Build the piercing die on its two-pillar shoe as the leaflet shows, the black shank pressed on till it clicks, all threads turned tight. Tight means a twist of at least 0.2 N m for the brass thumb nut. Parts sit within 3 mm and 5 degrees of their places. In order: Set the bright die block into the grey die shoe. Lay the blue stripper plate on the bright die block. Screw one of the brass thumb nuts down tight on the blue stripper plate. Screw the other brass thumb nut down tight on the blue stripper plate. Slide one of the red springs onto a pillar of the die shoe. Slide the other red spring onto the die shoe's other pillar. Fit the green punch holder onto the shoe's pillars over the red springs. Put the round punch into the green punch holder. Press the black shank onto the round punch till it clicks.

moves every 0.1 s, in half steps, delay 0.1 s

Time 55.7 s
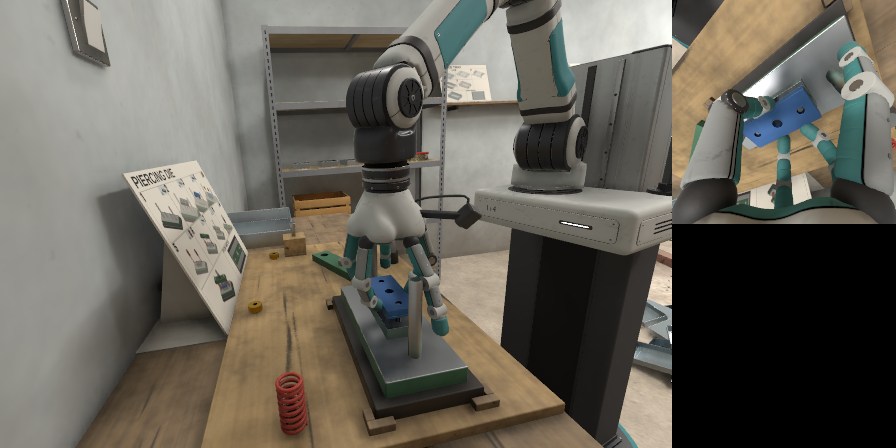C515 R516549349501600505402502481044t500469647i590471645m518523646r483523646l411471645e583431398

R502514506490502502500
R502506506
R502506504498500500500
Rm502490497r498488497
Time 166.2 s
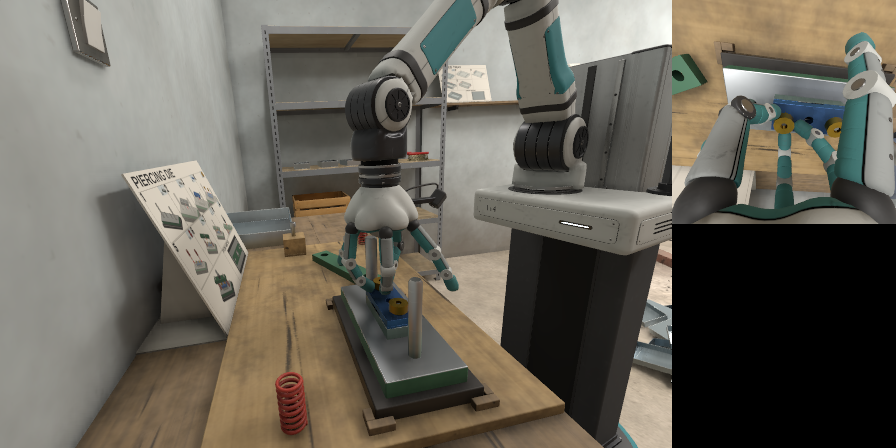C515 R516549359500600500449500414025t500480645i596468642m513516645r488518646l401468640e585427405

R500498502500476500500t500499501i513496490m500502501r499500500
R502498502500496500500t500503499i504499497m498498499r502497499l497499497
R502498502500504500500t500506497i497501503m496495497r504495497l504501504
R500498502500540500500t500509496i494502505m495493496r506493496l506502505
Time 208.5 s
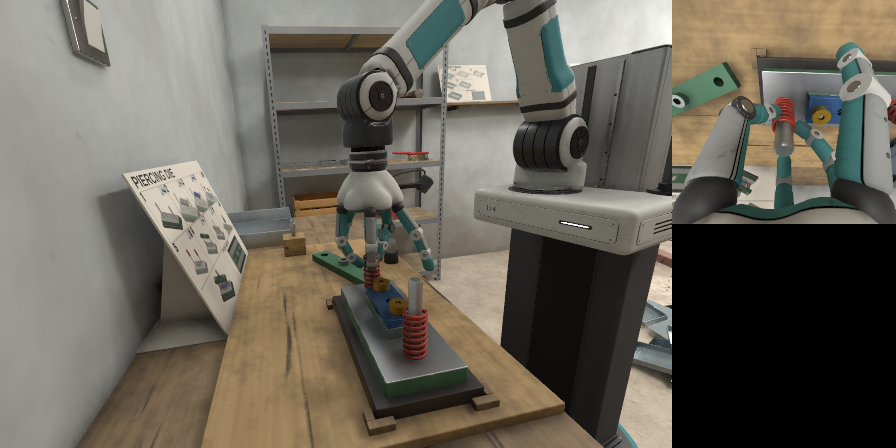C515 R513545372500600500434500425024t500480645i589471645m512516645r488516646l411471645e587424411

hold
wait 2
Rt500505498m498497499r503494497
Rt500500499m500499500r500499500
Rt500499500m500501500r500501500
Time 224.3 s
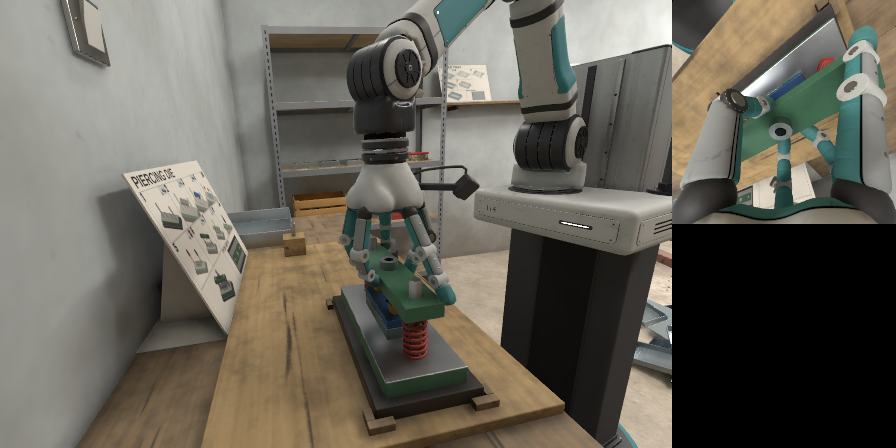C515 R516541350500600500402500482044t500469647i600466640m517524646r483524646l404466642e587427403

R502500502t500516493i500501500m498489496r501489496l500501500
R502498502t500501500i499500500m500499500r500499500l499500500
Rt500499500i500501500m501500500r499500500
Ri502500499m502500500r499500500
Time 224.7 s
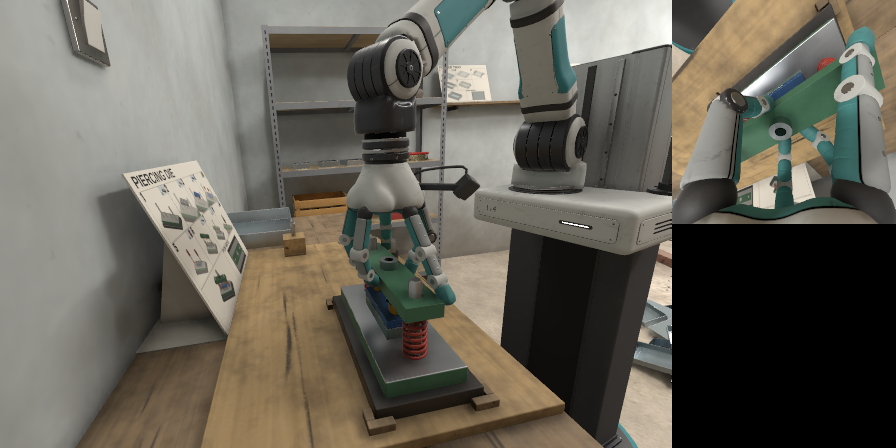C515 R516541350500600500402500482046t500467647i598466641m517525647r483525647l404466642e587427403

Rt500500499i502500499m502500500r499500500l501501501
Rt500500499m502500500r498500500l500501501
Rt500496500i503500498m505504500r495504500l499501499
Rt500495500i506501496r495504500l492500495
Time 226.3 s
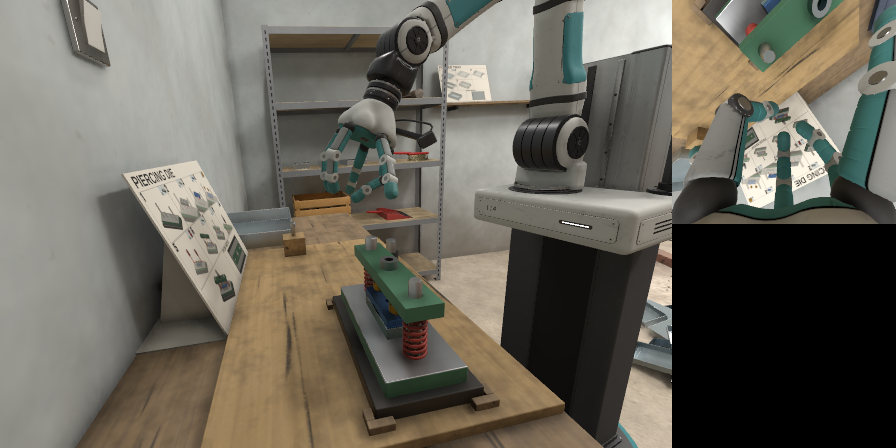C515 R502515381451585481415448488030t500477646i613463629m514518646r486518646l390464631e614416426

R450500618505508538500t500510496i496502504m494493496r506493496l500501500
R448502618514508516500t500500501i499500500m500501501r500500501l498500498
R444504618518508497500t500501500i501500499m499499500r501499500
R444508618520508483500t500495503i504499496m503504502r497504502
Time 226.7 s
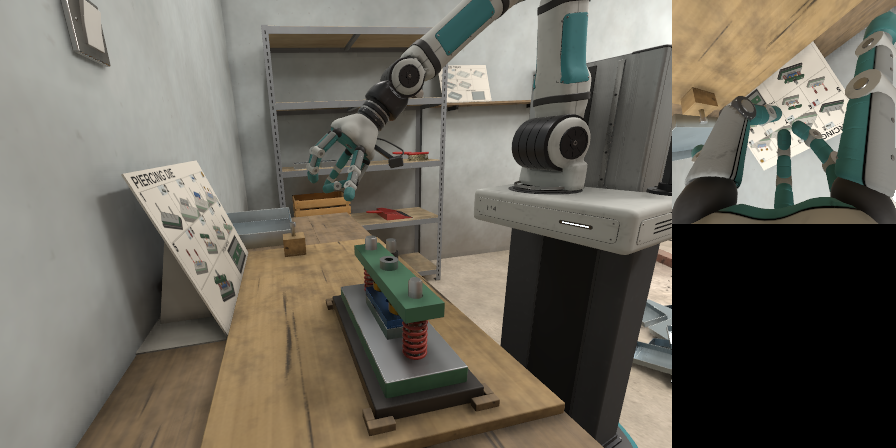C515 R491515406433573488428431488023t500480645i609465633m511516645r489516645l391465633e619415429

R445512612517508461500i504499496
R447518606516506445500
R451522594512504440500t500499500
R457526583506502442500
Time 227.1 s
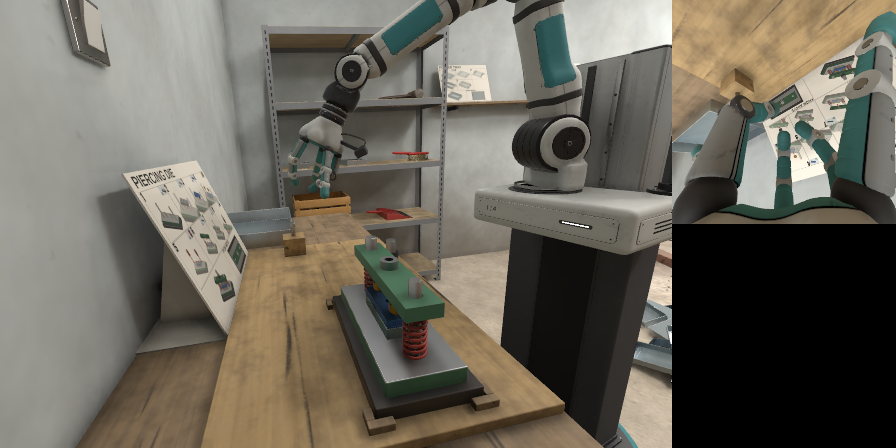C515 R480518430457590499411458484029t500477647i609465633m513518646r487518646l391465633e602418429

R458532579502502446500
R459544583501502454500
R461556583499502462500
R470566567499500478500
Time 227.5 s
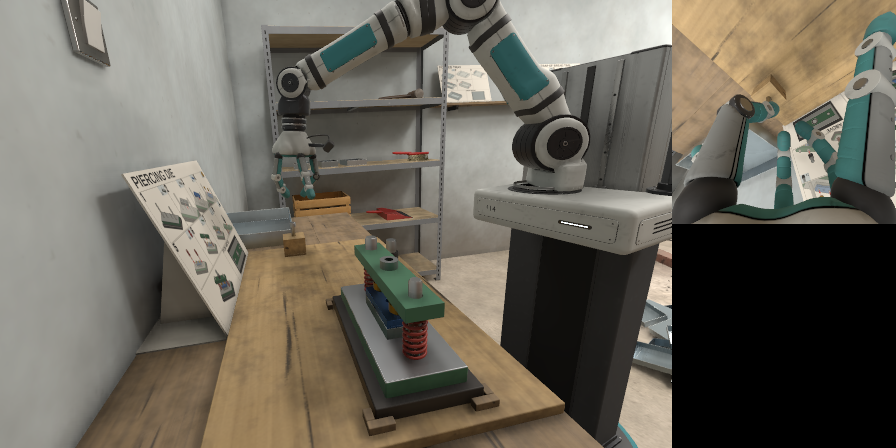C515 R472527447494600500401494485030t500477646i609465633m513518646r486519646l391465633e574429434

R479568545500500494500
R493554522
R498536508
R502518500
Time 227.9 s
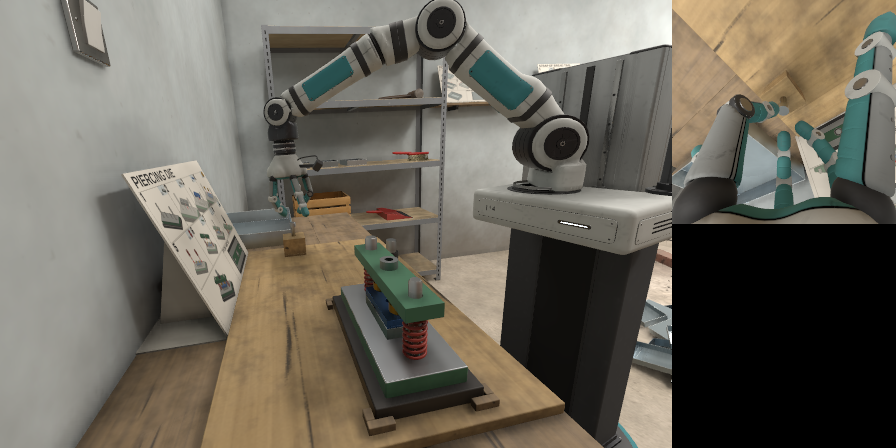C515 R468540456501600500401501485030t500477646i609465633m513518646r486519646l391465633e561440440

hold
hold
hold
hold
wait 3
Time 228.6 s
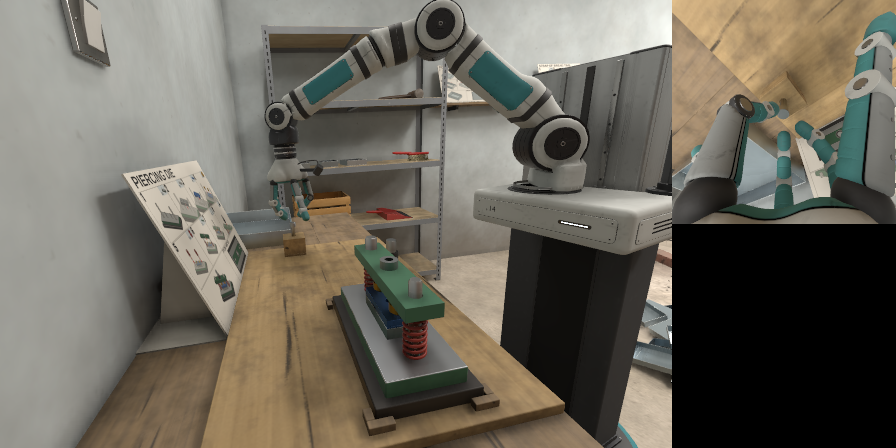C515 R468542456500600500401500485030t500477646i609465633m513518646r486519646l391465633e561441440

hold
R502498498
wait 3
R504512502500498500500
R504526502
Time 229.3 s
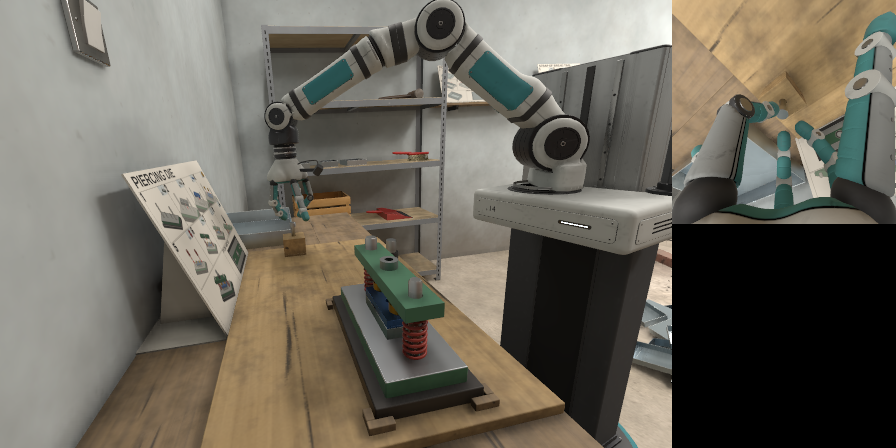C515 R468542456500600500401500485030t500477646i609465633m513518646r486519646l391465633e561441440

R502530502
R500522500
R502510500
R502502500
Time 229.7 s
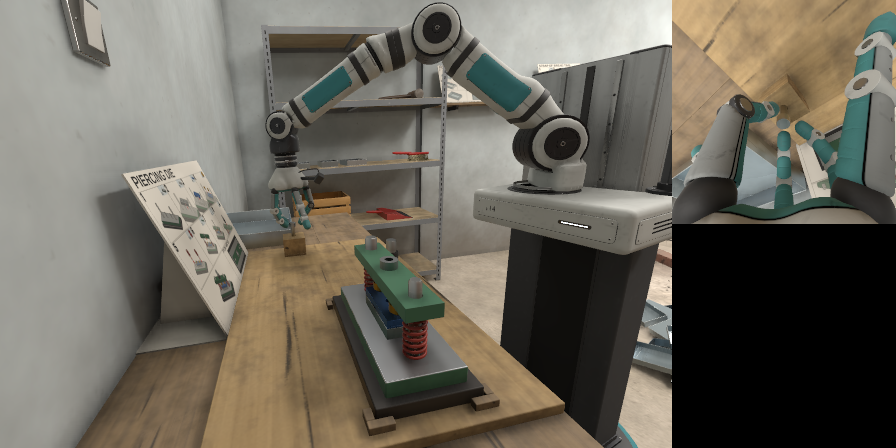C515 R468548456501600500401501485030t500477646i609465633m513518646r486519646l391465633e559443440

hold
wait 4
Rt500503500m498498500r502498500
Rt500505500m497496500r504495500
Rr503496500
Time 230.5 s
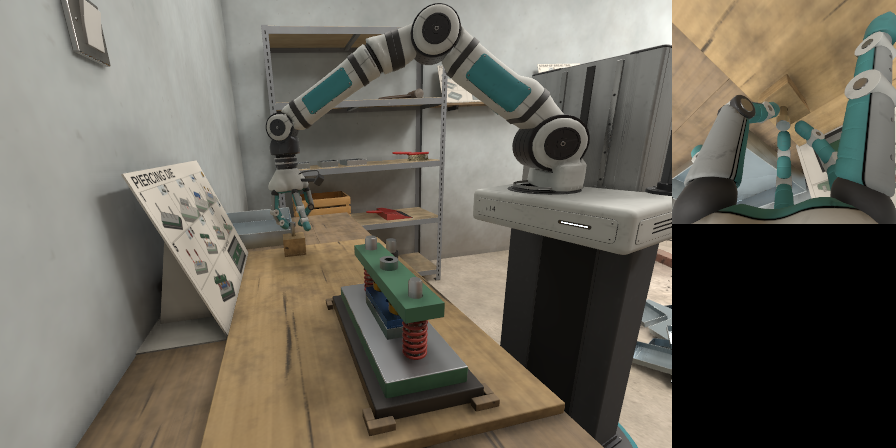C515 R468548456500600500401500485027t500479646i609465633m513518646r487518646l391465633e559443440

Rt500505500m497496500r503496500
Rt500505500m497496500r503496500
Rt500503500m499498500r501498500
Rt500504498i503499497m498497498r502497498
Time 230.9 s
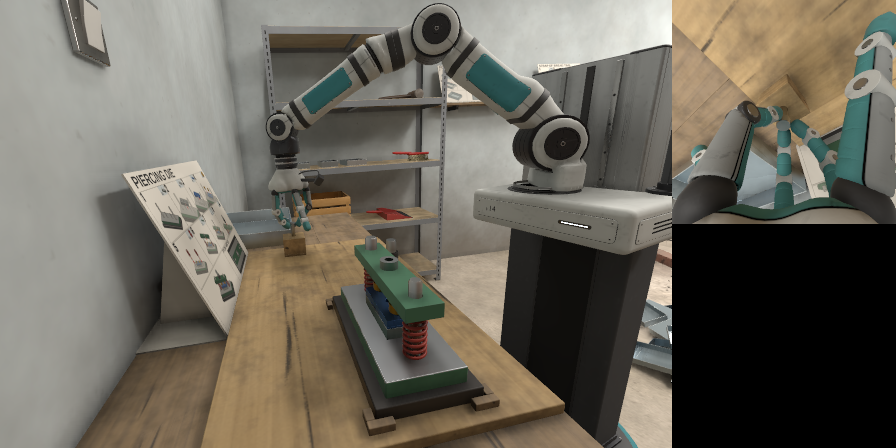C515 R468548456500600500401500485016t500484647i609465633m509513647r491513647l391465633e559443440

Rt500507495i500499500m496494496r504494496l500500499
Rt500510493i497501503m494492494r506491494l503501502
Ri495502504m495493496l505501504
R502484500t500507496i494502505m497495497r504494496l504501503
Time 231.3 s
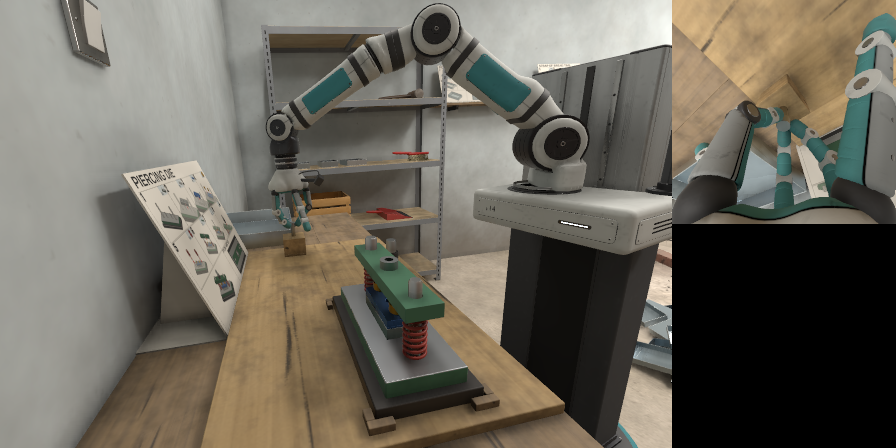C515 R468549456500600500401500485013t500486645i607465634m508512645r491512646l396466637e559443440

R502458500t500507497i494502504l502501502
R504426494i495502504l501500501
R510398486i496501503m496496497
R521390465500500504500t500509495i496501502m495495497r504493496l501500500
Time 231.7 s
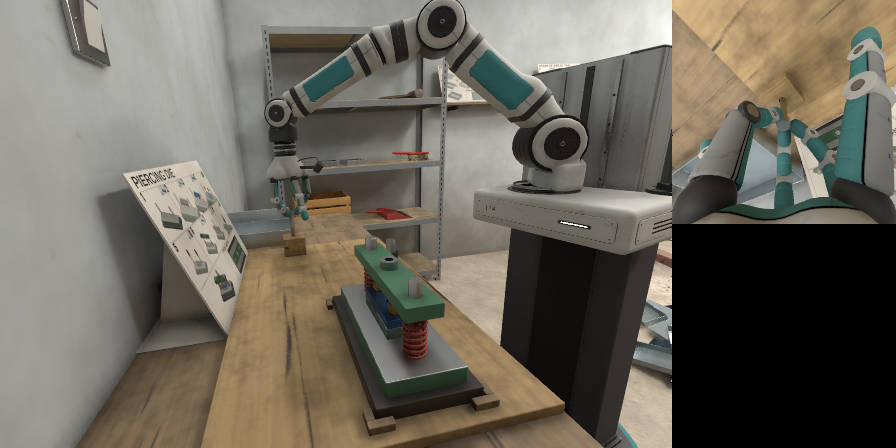C515 R468537455500600500401500485013t500485646i601468639m509511645r491512646l399467640e561440440

R534402437500500512500t500510494i499500500m495494496r505492495
R542426421501498524500t500511494i500500499r506491495
R542448421501500536500t500511494i497501502
R542460427499500544500i494502503m495493495
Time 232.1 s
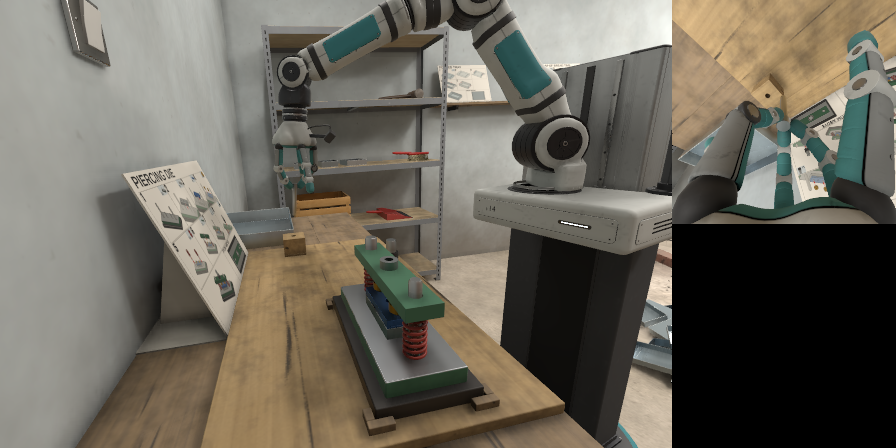C515 R474519441486599501402487484013t500486645i598468641m508511646r491512646l405469643e577428434

R546466423498500552500i494502503r506491494
R549470414492500558500
R551474406488498558500i496501502
R553476400484496551500
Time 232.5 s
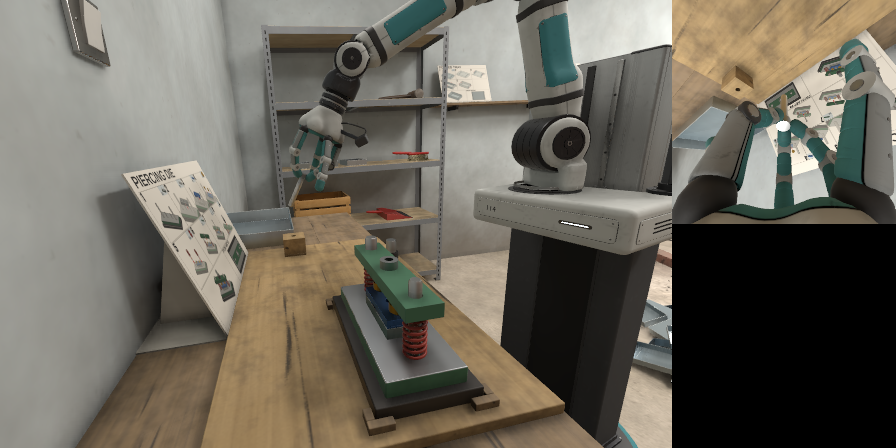C515 R483512423448586498415449485013t500486646i592470644m508511645r492512646l405469643e605417429

R555480394479494535500
R555484390478494515500
R553488388482492495500
R551490386485492480500
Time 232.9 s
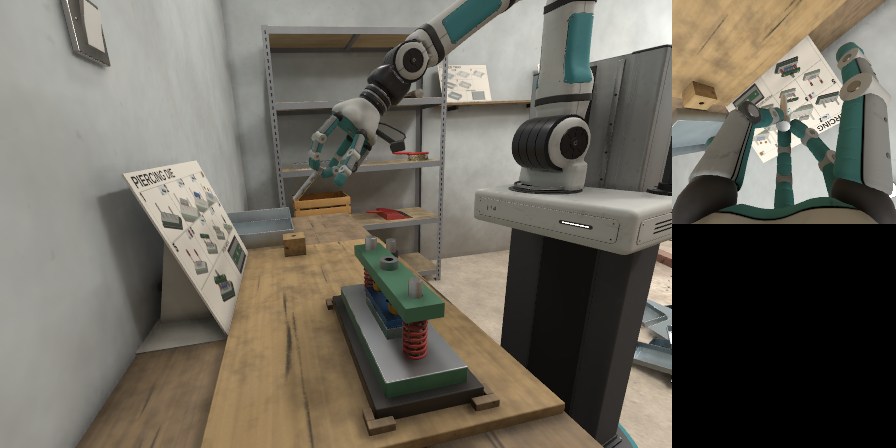C515 R494508399432572485428431491013t500486646i589471645m508511645r492512646l405469643e623415430

R549492386491494466500
R547496389500494450500
R545502391512496438500
R545506391520498433500
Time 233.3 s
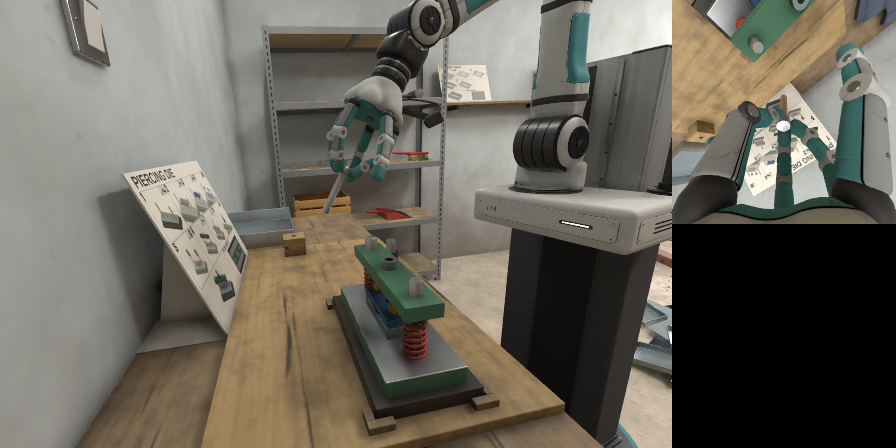C515 R506507375456588481412453490013t500486646i589471645m508511645r492512646l405469643e621415429

R541512395524498437500m494494496r505490494
R537518409522498449500
R530524433519498465500
R517526463511500482500
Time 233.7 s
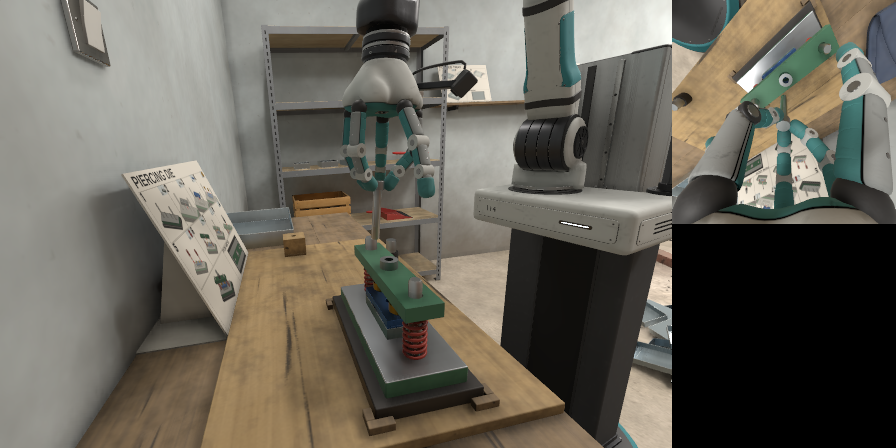C515 R515511354494600497401494485013t500486646i589471645m508512645r491512646l405469643e601419415

R508520486504500492500
R504510498
hold
hold
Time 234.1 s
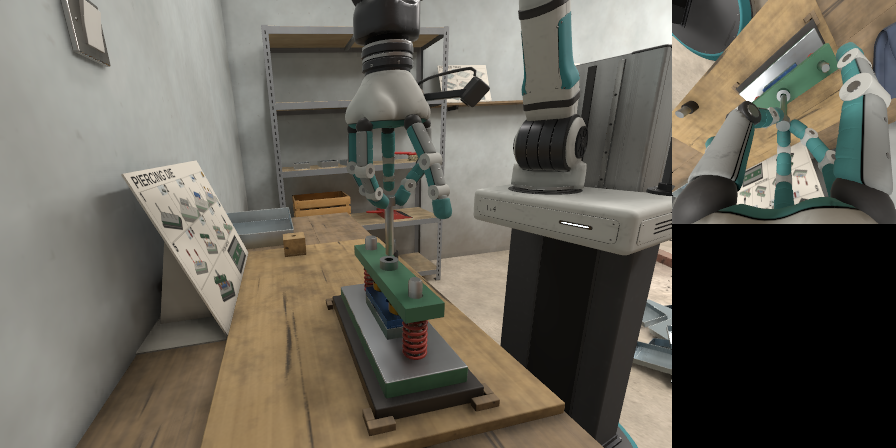C515 R517515350500600500401500485013t500486646i589471645m508512645r491512646l405469643e595422409

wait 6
R500496504
R498496506
hold
hold
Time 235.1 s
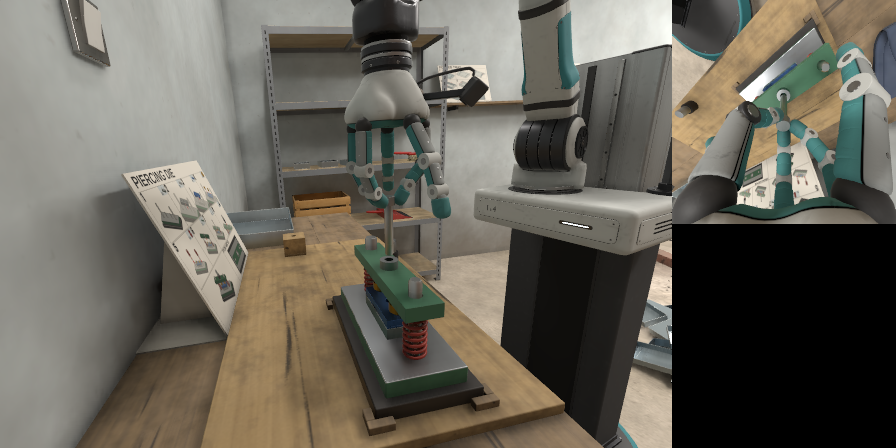C515 R517515351500600500401500485013t500486646i589471645m508512645r491512646l405469643e595422409

R502498502
hold
R502502502m495494496r507490493
R502504504
R502506504
R502506502
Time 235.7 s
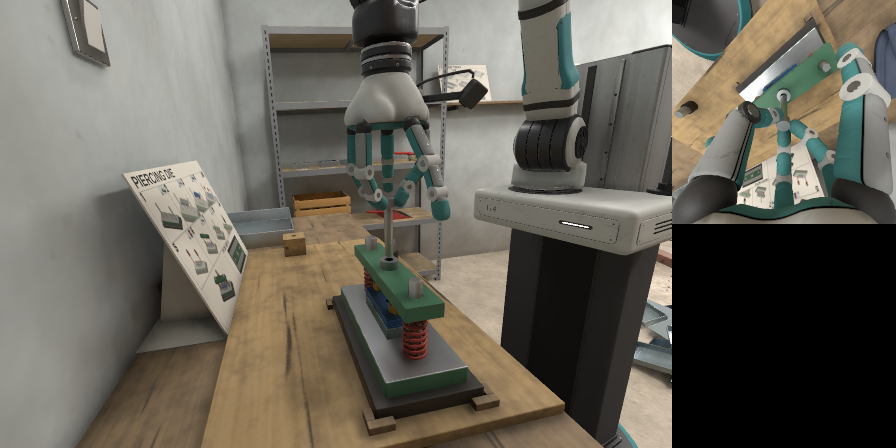C515 R517516351500600500401500485013t500486646i589471645m508511645r491512646l405469643e595422409

R502508502
R500510504
R500506504
hold
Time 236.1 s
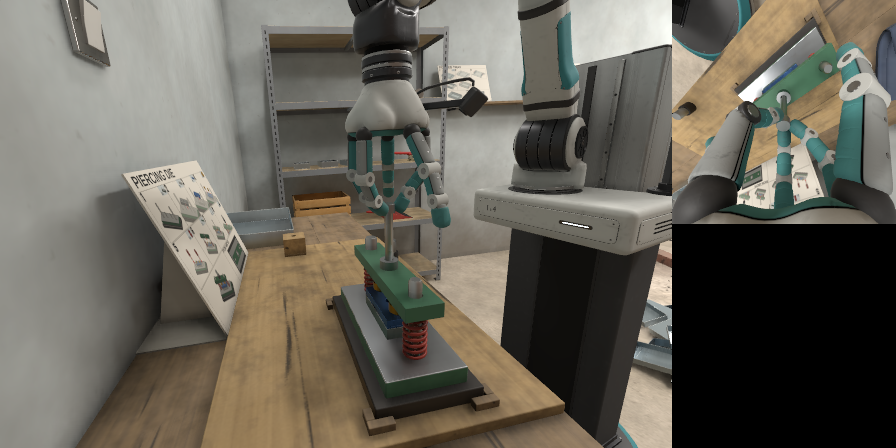C515 R517518351500600500401500485013t500486646i589471645m508511645r491512646l405469643e594422409

R502498502
hold
hold
R502514504
R502530504
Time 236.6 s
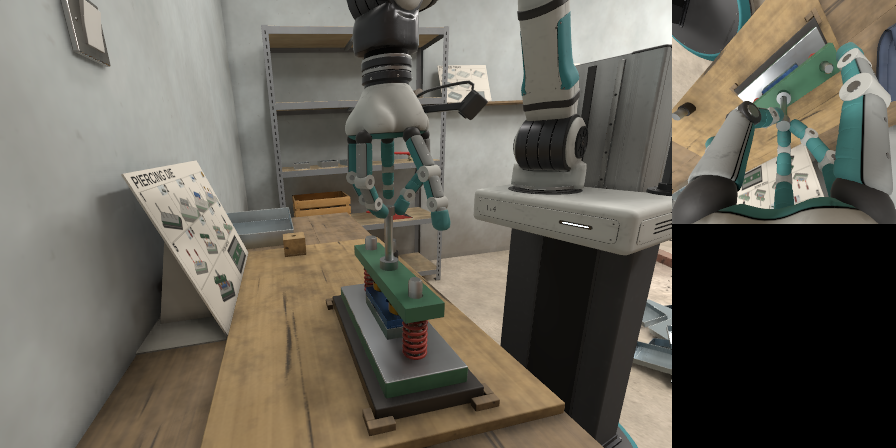C515 R517518351500600500401500485013t500486646i589471645m508511645r491512646l405469643e594422408

R500538502
R500540502
R502542502
R502540504
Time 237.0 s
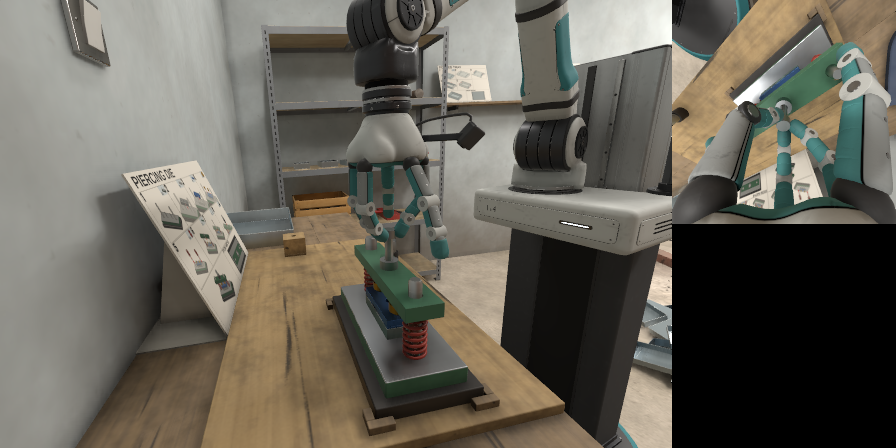C515 R517528351500600500401500485013t500486646i589471645m508511645r491512646l405469643e592424407

R500532504
R500524504
R502512502
R502502502
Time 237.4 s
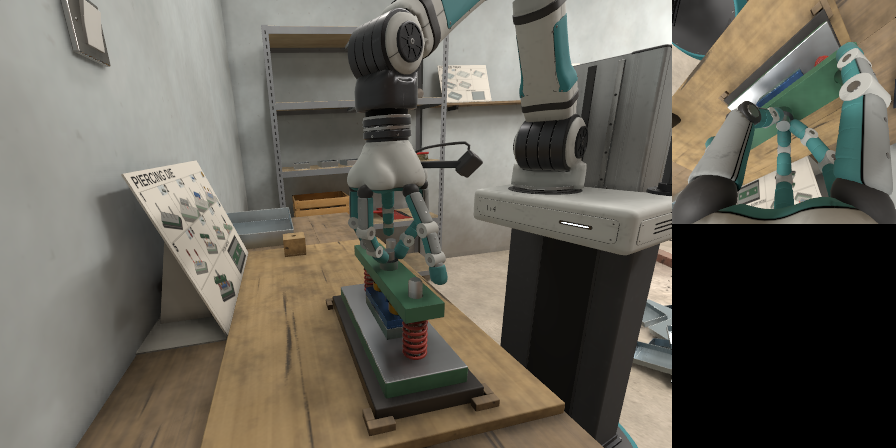C515 R517534351500600500401500485012t500486646i589471645m508511645r491512646l405469643e590425405

Rm496495497
hold
Rt500508495m497496498r505492495l496499498
Rt500503498m499499499r502497498l499500499
R502500502t500499500m500501500r500501500l501500500
R502498502r500501500
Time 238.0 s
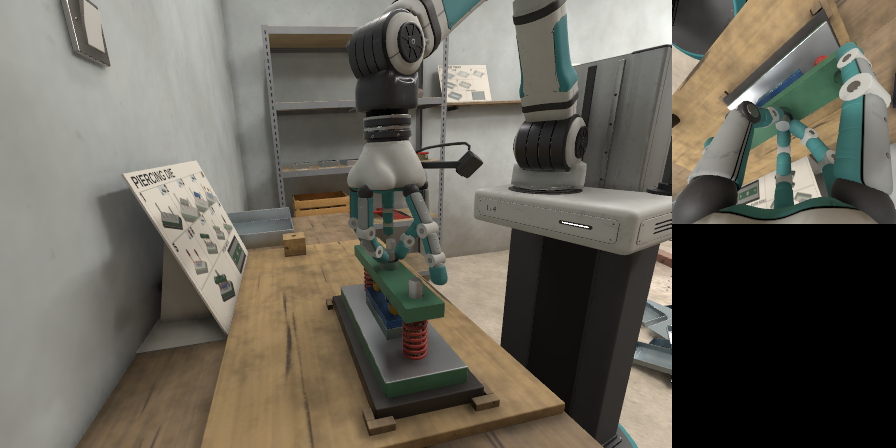C515 R517534351500600500401500485013t500485646i589471645m508511645r491512646l404469642e590425405

Rm501501501r500501500l503501502
Rt500500499m501501500l501500501
Rt500497500i504499498m503503500r498503500l499500500
Rt500496500m503503500r497504500l497499498
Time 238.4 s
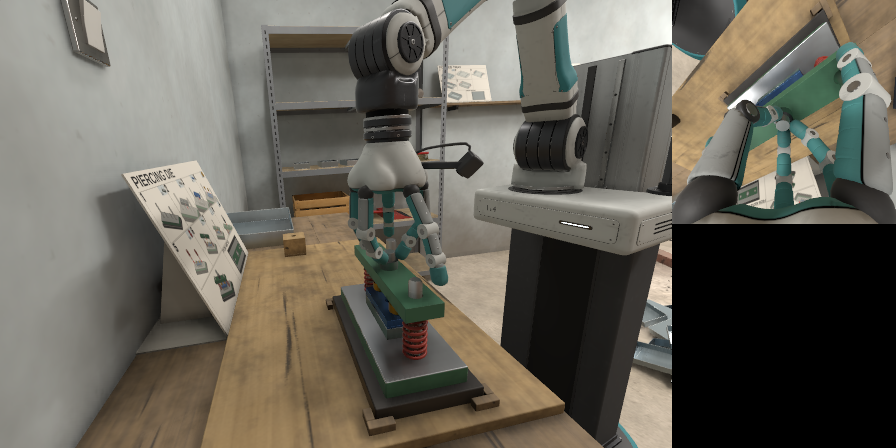C515 R517534351500600500401500485016t500484646i589471645m509513645r490514646l406469644e590425405

Ri506498497r498503499l494498496
R500496504i512496492m502502501r499502500l493498495
R502474506496500506500t500499501i513496492m501502501l488496491
R504448510490500512500t500497501i513496491m502503501r499502501l491497493
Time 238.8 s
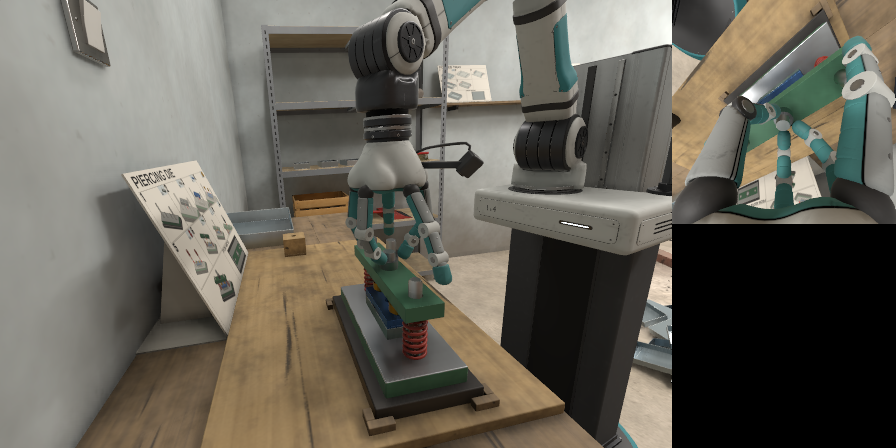C515 R517534351500600500401500485024t500480646i596469642m511516646r488517646l403468642e590425405

R509444532483500525500t500494501i510497492m504505501r496504501l488496490
R514456558477500535500t500494500i507498494r496504501
R518462573475500539500m503504500r497503500
R519474583475500545500i503499498m501502500l493498494
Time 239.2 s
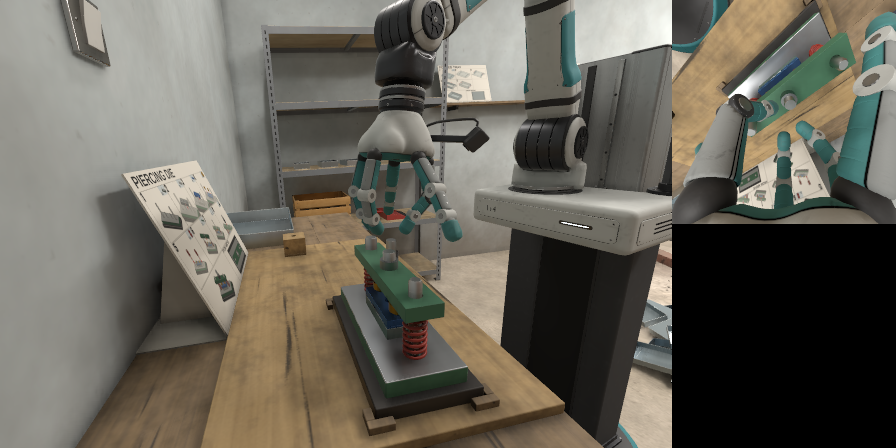C515 R518524357483598489403481486034t500474647i610464632m515520647r485520647l393465635e604418417

R519486589478502551500l496499496
R521494599489502538500l496499496
R523496613508502508500
R520504621521504483500i501499498l498499498
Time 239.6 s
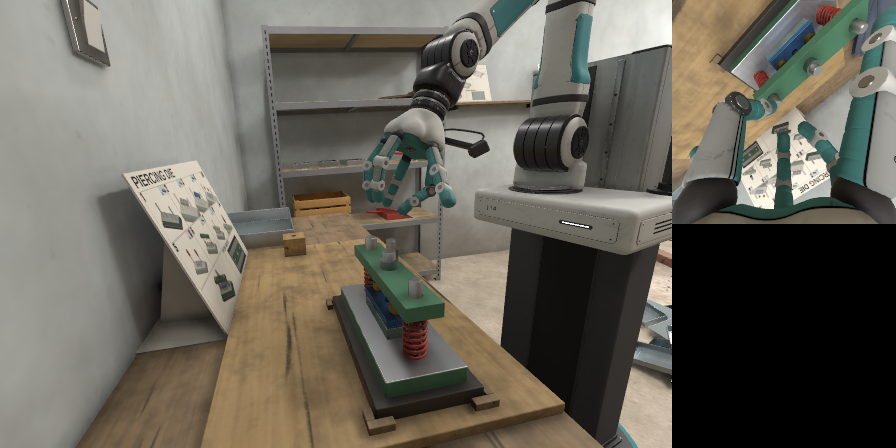C515 R522520376453585475414450492038t500473647i612464630m516522647r484522647l390464632e628415433

R518512624525504473500i502499498
R518524624523504469500
R518534622521502467500l496499496
R516550616519502463500i501500499
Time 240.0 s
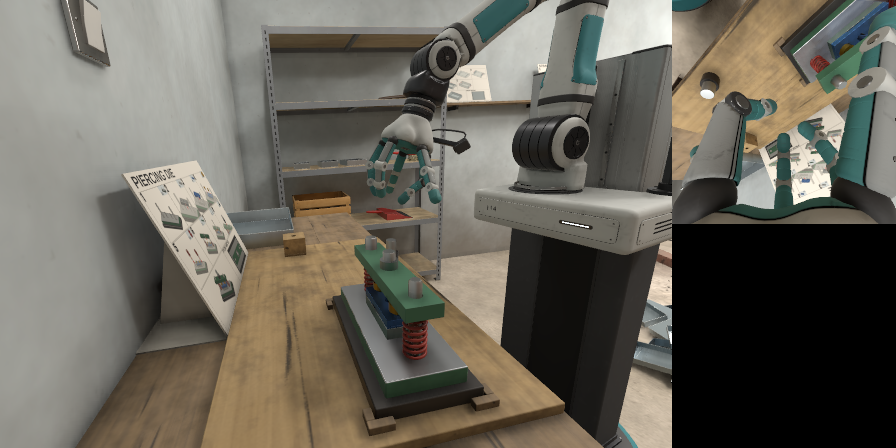C515 R527523402466594489407465487038t500473647i612463630m516522647r484522647l390464632e634416432

R513568606515502462500
R511580588511500464500
R506582560507500472500
R505572534503500482500
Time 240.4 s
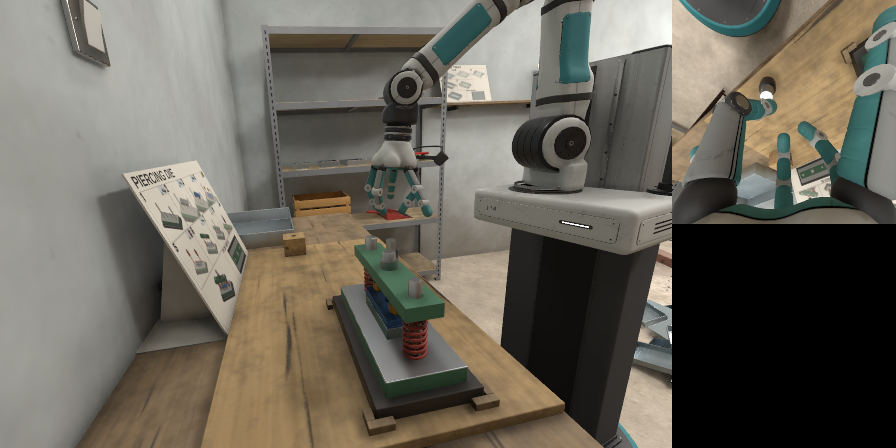C515 R531537425492600498402491485038t500473647i612463629m516522647r484522647l390464632e618415429

R502554516
R502532506
R502512502
hold
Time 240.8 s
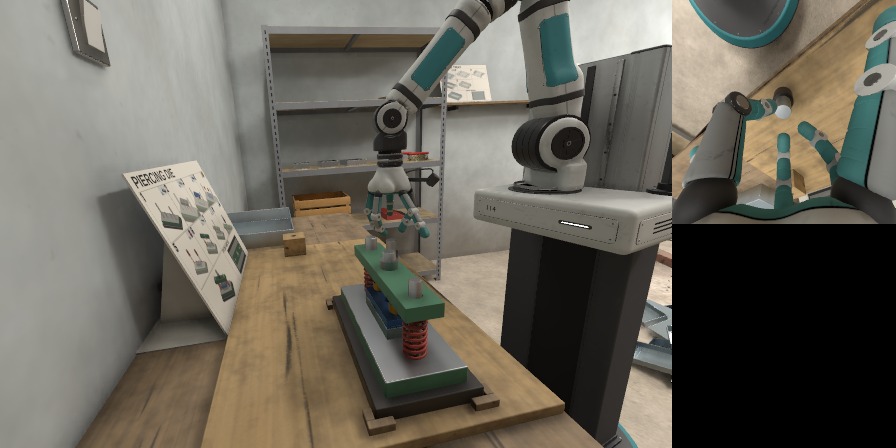C515 R531549429500600500401500485038t500473647i613463629m516522647r484522647l390464632e606417429

R500500500500500498500
hold
hold
hold
